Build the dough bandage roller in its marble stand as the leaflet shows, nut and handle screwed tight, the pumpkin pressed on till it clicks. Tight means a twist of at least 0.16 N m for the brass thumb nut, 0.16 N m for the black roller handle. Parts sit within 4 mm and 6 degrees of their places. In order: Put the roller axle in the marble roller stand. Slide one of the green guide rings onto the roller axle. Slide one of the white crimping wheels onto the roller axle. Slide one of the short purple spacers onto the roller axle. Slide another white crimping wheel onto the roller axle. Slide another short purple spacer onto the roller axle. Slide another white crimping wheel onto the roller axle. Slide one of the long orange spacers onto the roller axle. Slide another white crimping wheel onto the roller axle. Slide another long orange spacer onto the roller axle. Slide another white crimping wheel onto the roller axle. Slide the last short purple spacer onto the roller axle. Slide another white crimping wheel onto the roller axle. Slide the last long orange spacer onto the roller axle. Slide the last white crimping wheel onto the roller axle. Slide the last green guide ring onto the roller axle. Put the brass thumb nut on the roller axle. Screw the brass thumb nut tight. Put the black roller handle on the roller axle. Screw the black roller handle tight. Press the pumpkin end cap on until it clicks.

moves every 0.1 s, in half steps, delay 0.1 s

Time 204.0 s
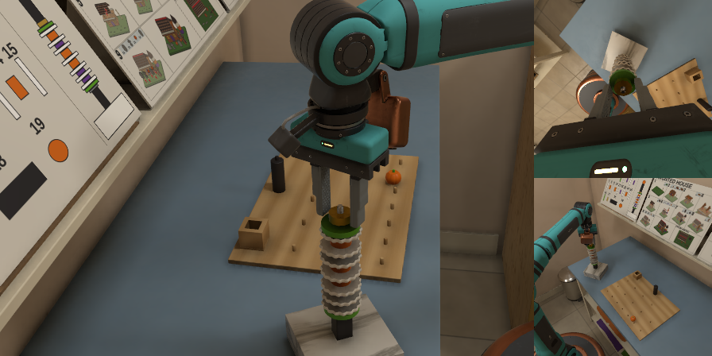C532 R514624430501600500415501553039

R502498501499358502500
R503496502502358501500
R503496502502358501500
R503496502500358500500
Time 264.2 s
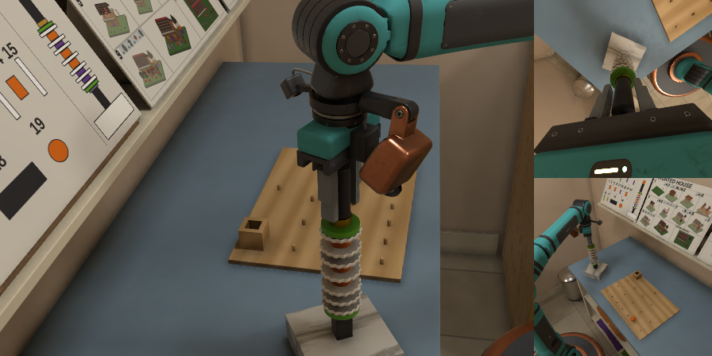C532 R514621429500600500555500584038

R503496502500384500500
R502498501500428500500
hold
R502498501500492500500
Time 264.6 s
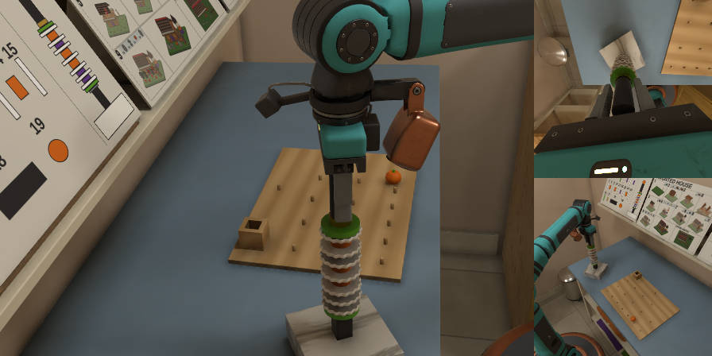C532 R514620429500600500497500600038

R503498502500498500462
hold
hold
hold
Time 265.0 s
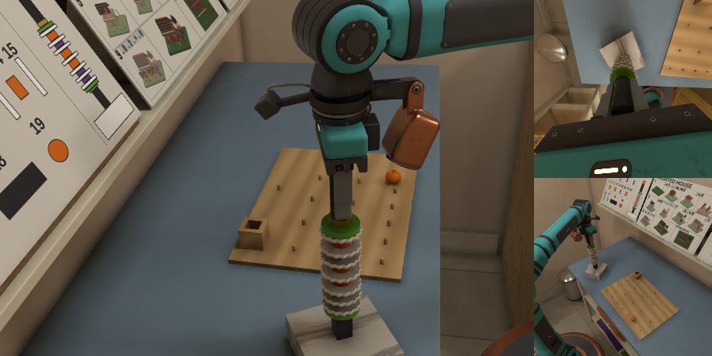C532 R514621429500600500495500600026

R502498501500526500500
R502498501500568500500
R502498501500610500500
R502498501500632500500
R503498502500640500500
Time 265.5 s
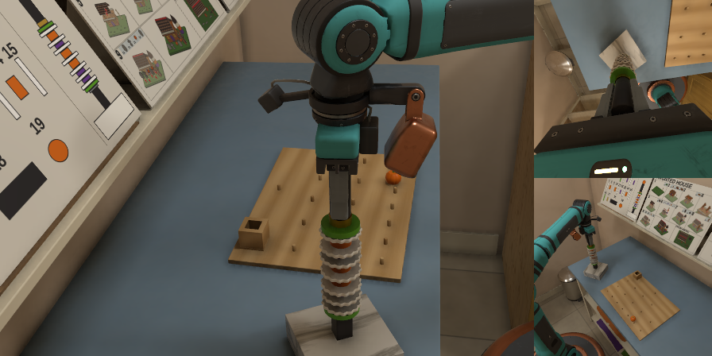C532 R514621429500600500525500597026

R503498502500642500500
R503498502500642500500
R503498502500642500500
R503498502500640500500
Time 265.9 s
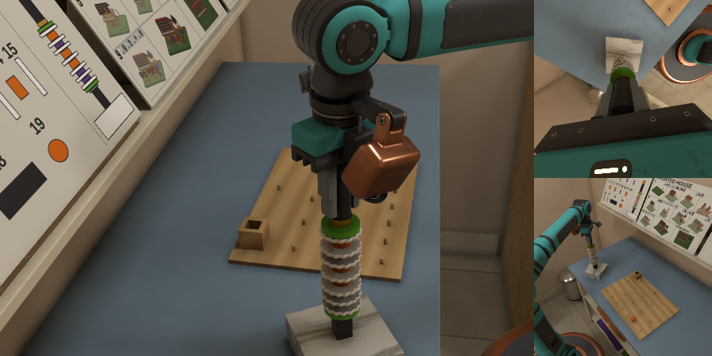C532 R514621429500600500587500549026

R503498502500640500500
R503498502500640500500
R503498502500642500500
R502498501500642500500
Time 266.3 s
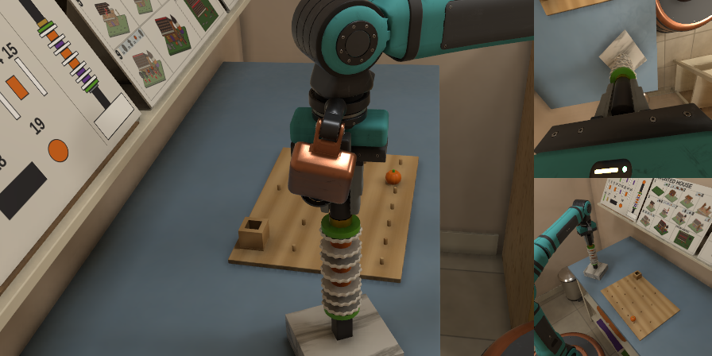C532 R514621430500600500595500470026

R502498501500642500500
R502498501500634500500
R504498500499622502500
R504498500499604502500
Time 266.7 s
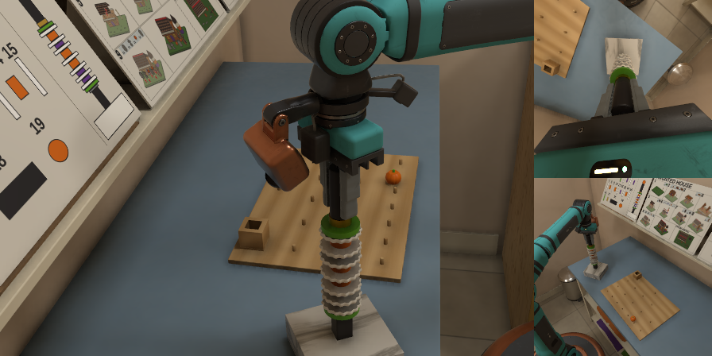C532 R513621430500600501543500410026

R504498500500588500500
R502498501500566500500
hold
hold
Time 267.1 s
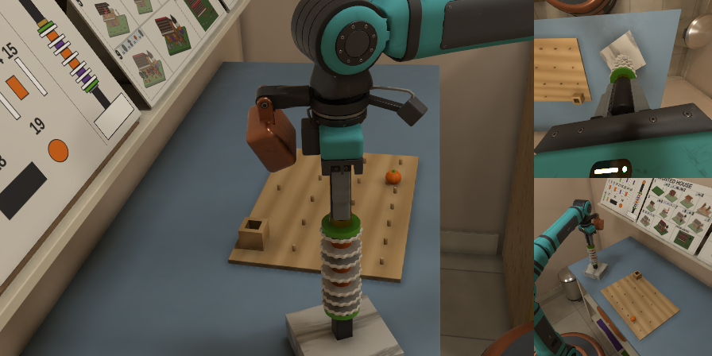C532 R514621430500600500492500400027

hold
R503498502500504500500
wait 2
R504498500500526500500
R503498499500548500500
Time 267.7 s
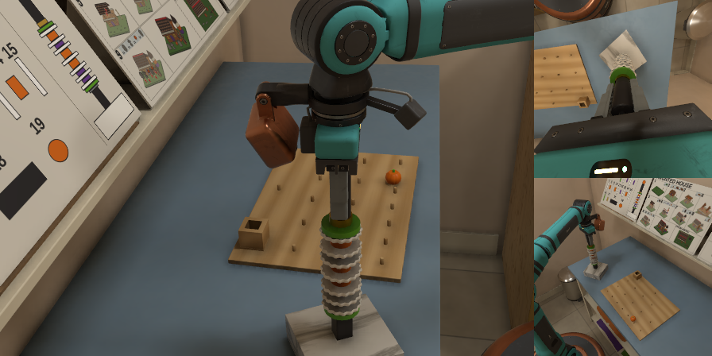C532 R514621430500600500485500401026

R503498499500560500500
R502498501500556500500
R502498501500540500500
hold
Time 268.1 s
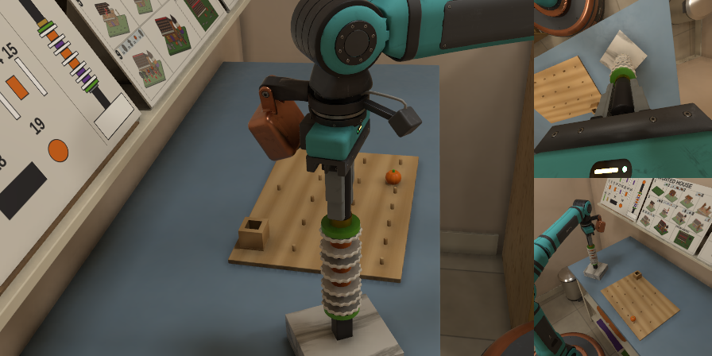C532 R514621429500600500459500409027

hold
hold
hold
R503498502500502500515
hold
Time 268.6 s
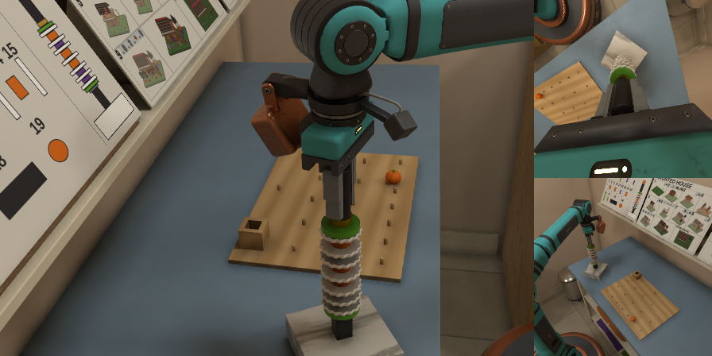C532 R514621429500600500452500412026

hold
hold
R512498495
R529498484
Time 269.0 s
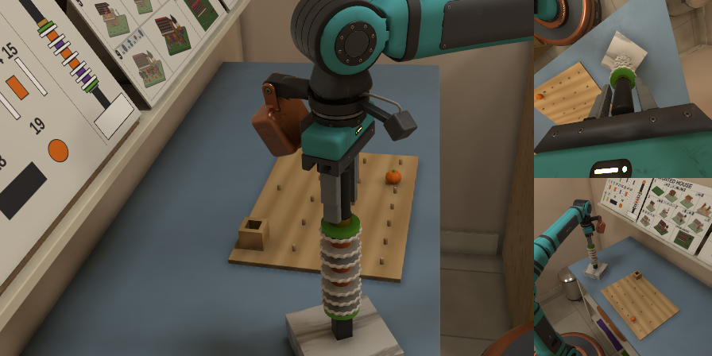C532 R514621430501600500451500413041

R554496494500496500500
R575496521499488502500
R579494563499478502500
R571494599499472502500
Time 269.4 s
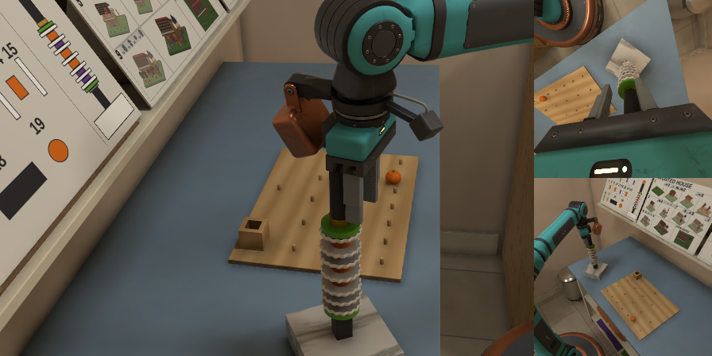C532 R522621430500600500454500411041

R555496623500468500504
R544498635501466498500
R538500641501466498500
R534502640502466501500
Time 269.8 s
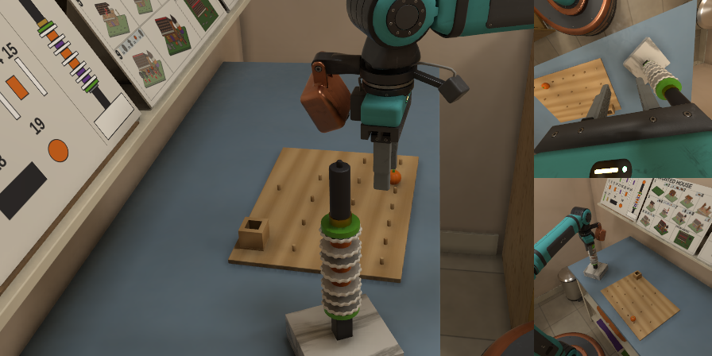C532 R531621450500600500471500404045

R531510641502466501500
R532520639502466501500
R530530638502466501500
R530540636502464501500
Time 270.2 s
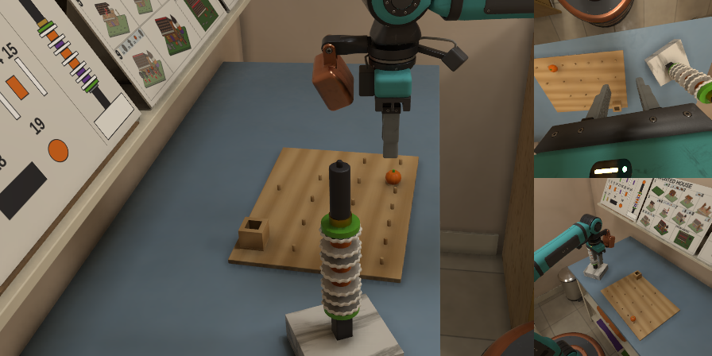C532 R536623473500600499490499400045

R530548631502464501500
R529556628503464499500
R528564626503466499500
R527570623503466499500
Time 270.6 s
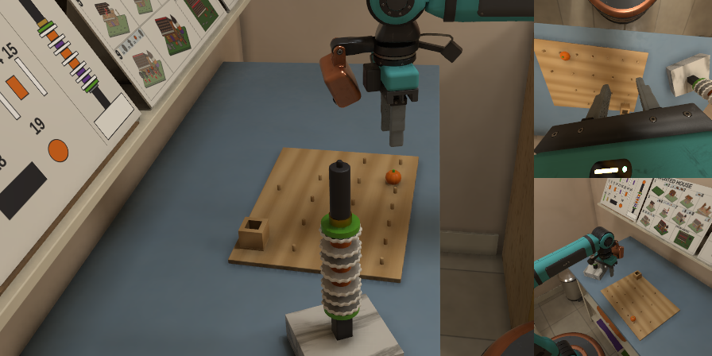C532 R540631495500600499511499401045

R527574620502466501500
R526580618502466501500
R525582615502466501500
R526586613504468500500
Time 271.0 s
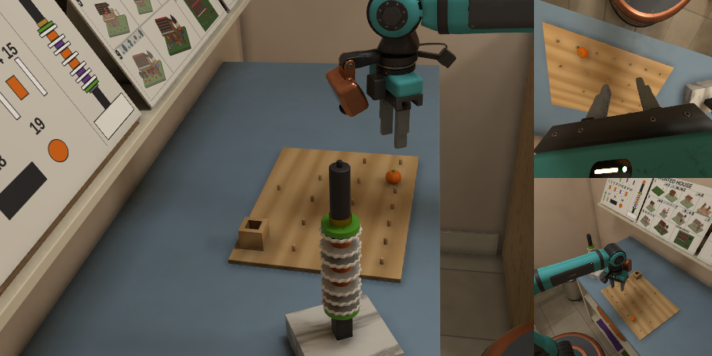C532 R544644514500600499530499405045

R525588610504468500500
R525592608503468499500
R521592594502470501500
R518588579502474501500
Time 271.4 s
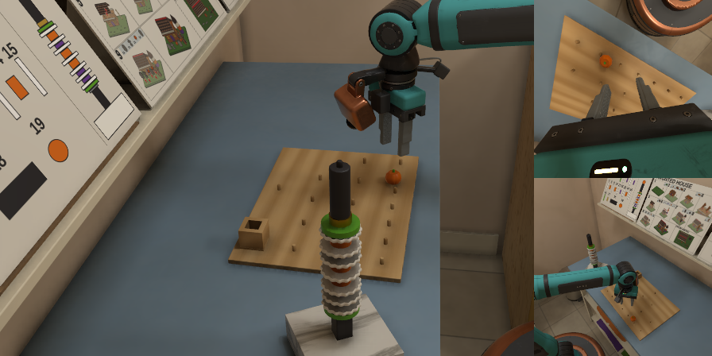C532 R548659532500600499547500412045

R513578555503480499500
R508564532503486499500
R504546514503490499500
hold
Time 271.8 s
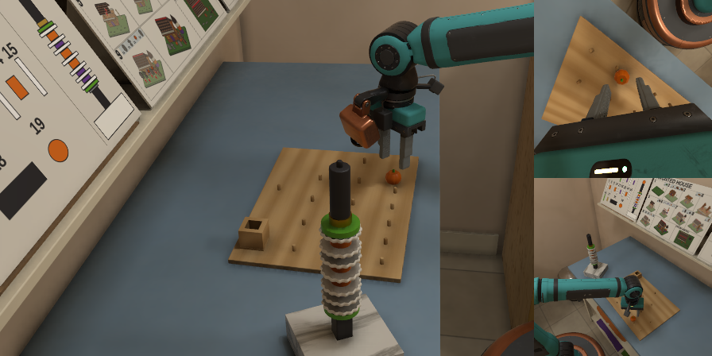C532 R550672541500600500557500418045

R502508501
R501500498500500500500
hold
hold
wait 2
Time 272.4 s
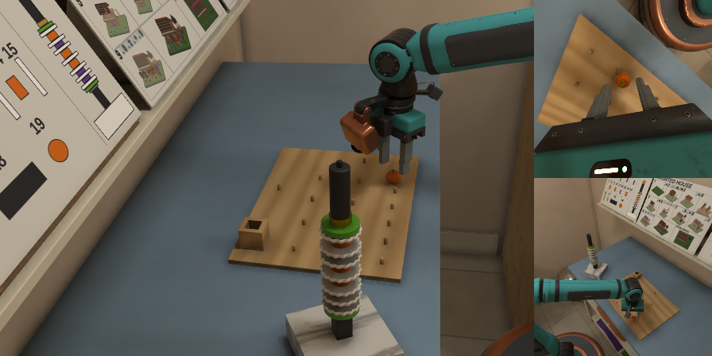C532 R550674542500600500558500419045

R501498498
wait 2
R501506498
R501514498
R501526498
R501532498
R501532498
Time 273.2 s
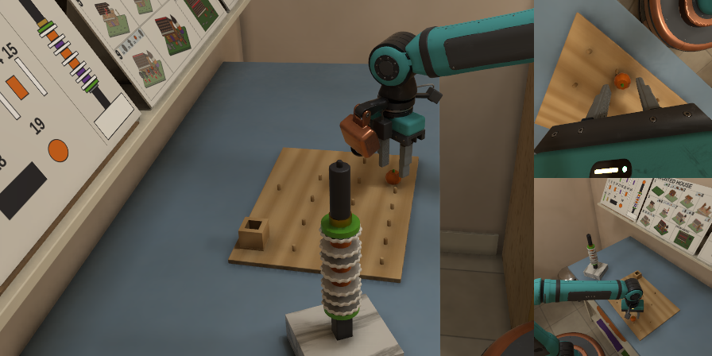C532 R550676541500600500558500419045

R503530499
R503518499
hold
hold
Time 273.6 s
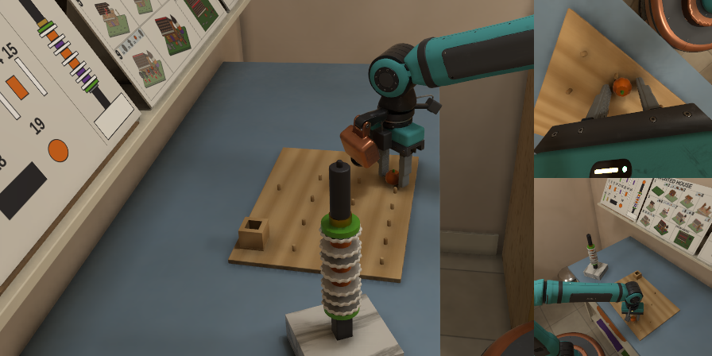C532 R550682541500600500558500419045

R501498498500502500460
R501500498500502500460
R501500498500500500460
R503500499500500500490
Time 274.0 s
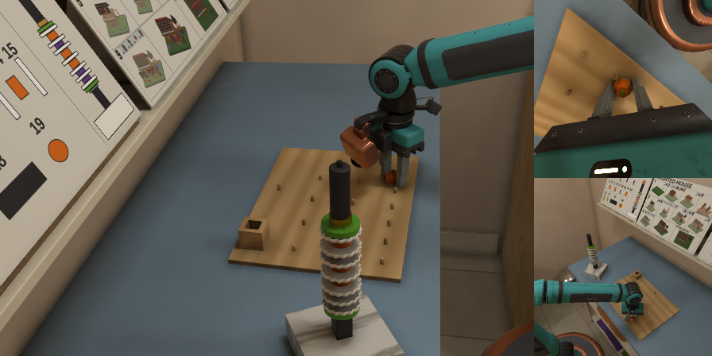C532 R550682541500600500558500418030

R503498499500500500490
R503498499500500500490
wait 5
R500476500
R498452495
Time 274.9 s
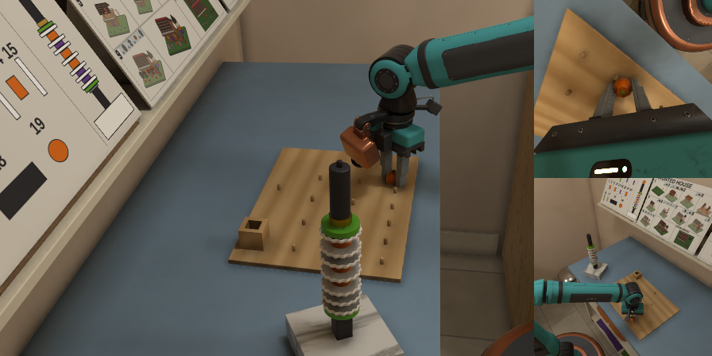C532 R550682541500600500558500418030

R493422476
R484404450
R477398423
R469398407
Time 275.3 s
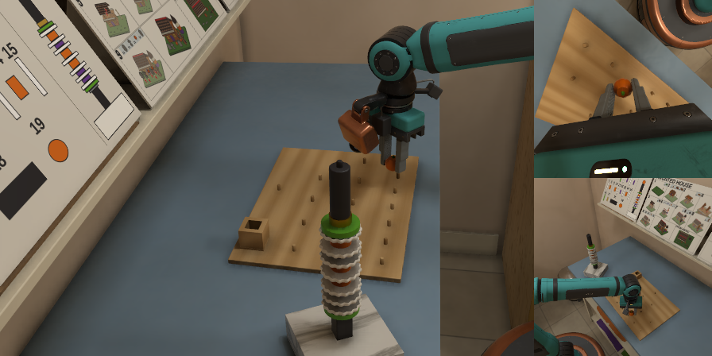C532 R548669537500600501558501418030

R466404396
R465406394
R465410391
R465408391
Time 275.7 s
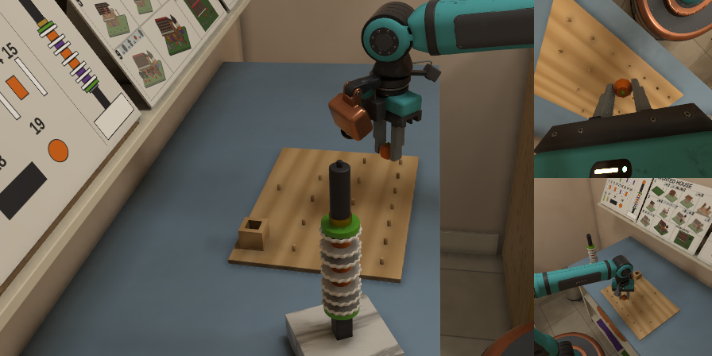C532 R543654520500600501558501418030

R466410389
R464410388497500501500
R464412388
R464410388
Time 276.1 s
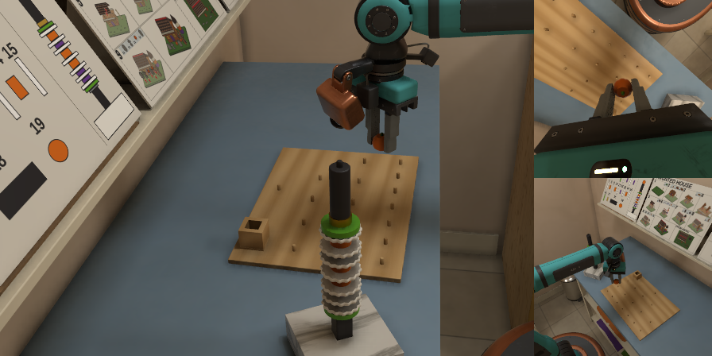C532 R537639502500600501558501419030

R464410388
R466410389
R464412388
R464412388
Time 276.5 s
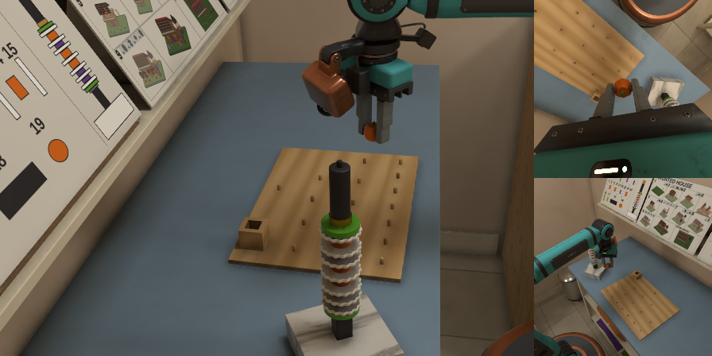C532 R531624484500600501558501418030

R462414387
R463416385
R462422383
R462428380
